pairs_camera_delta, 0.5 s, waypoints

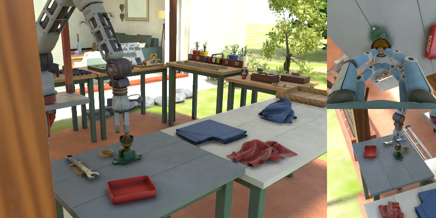R -170 84 1286, 0 96 29, 20 28 -94, 14, tips 19 -16 146, 18 15 147, -18 6 143, -18 -6 143. Camera 590, 0 -96 -29

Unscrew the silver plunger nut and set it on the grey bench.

position x=+13 y=+4 z=-14 rotation rx=-0.2 ry=-62.3 rz=-18.7 grip=-14 thumb thumb_x=+0 thumb_y=+12 thumb_z=-5 index index_x=+0 index_y=-17 index_z=-7 middle middle_x=+0 middle_y=-7 middle_z=-3 ring ring_x=+0 ring_y=+8 ring_z=-4
